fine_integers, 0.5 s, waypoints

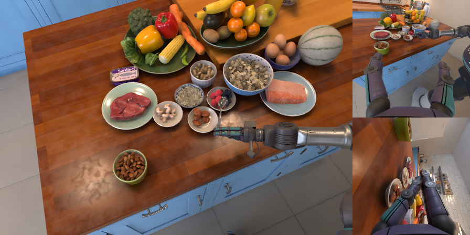R 328 -315 87, 94 29 -15, 15 1 99, 0, tips 0 12 96, 8 20 104, -8 17 104. L 308 108 244, 13 -95 -30, -99 -15 5, 83, tips 0 50 96, 8 -49 97, -8 -49 97. Camera 299 4 721, 23 -44 -87, -92 -39 -4
32809,-31492,8719,11783,15396,13573,0,0,1232,9558,760,1956,10415,-760,1689,10401,30807,10812,24381,15691,-13015,11021,8320,0,5004,9598,760,-4936,9670,-760,-4936,9670

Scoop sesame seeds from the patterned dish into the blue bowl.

38574,-33260,10696,15940,15780,12307,0,0,4165,6290,760,-2038,8920,-760,-2116,8856,30811,10814,24379,15690,-13015,11022,8320,0,5004,9598,760,-4936,9670,-760,-4936,9670
